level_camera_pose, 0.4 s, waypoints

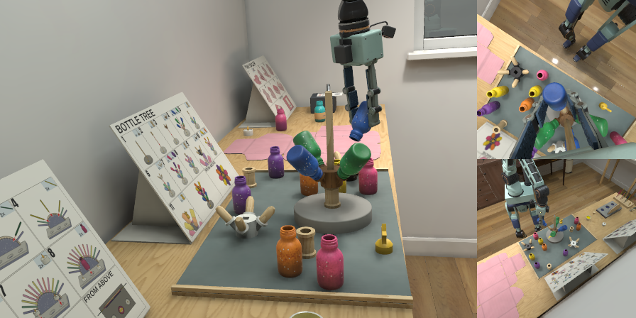R 260 234 1071, 11 99 7, 56 0 -83, 43. Base. Camera 458, -2 28 96, 100 8 0
R565559518511599507556500417043 B500500500

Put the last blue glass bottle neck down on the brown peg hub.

R564562515512599507555500417033
